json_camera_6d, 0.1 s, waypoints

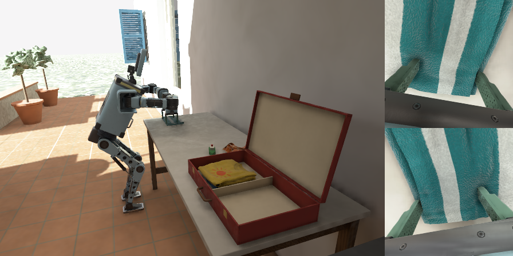R -193 -58 2312, 3 95 31, 95 -12 28, 94. L -245 -110 2475, 2 95 30, -96 11 -28, 96. Base. Camera 1480, -3 -95 -31
{"right": {"position": [-0.193, -0.058, 2.312], "rotation": [-0.304, -0.284, 0.909, 0.952, -0.118, 0.282], "gripper": 0.094}, "left": {"position": [-0.245, -0.110, 2.475], "rotation": [0.295, 0.284, -0.912, -0.955, 0.106, -0.276], "gripper": 0.096}, "base": [0.000, 0.000, 0.000]}

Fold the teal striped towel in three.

{"right": {"position": [-0.195, -0.063, 2.310], "rotation": [-0.305, -0.281, 0.910, 0.952, -0.096, 0.289], "gripper": 0.090}, "left": {"position": [-0.248, -0.115, 2.473], "rotation": [0.295, 0.283, -0.913, -0.956, 0.089, -0.281], "gripper": 0.090}, "base": [0.000, 0.000, 0.000]}
